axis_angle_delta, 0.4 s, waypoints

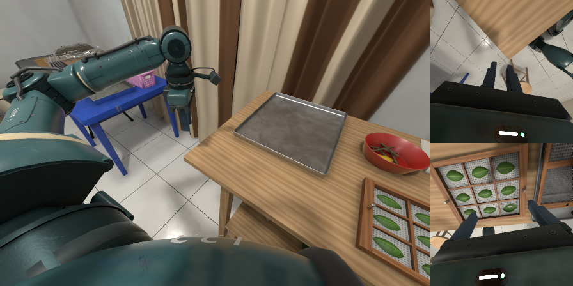R 419 -359 130, 0 0 -100, 0 -100 0, 110. L 385 321 112, -1 0 -100, -88 -48 1, 22. Base. Head 32 44. Camera 99 44 408, 61 38 -70, 53 -85 0

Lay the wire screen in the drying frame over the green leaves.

right position: 0.0 0.0 0.0; rotation: 0.56 -0.83 0.00 0.2
left position: 0.0 0.0 0.0; rotation: 0.87 0.48 -0.06 0.1
base: -0.5 1.1 8.2
head: -0.2 0.0
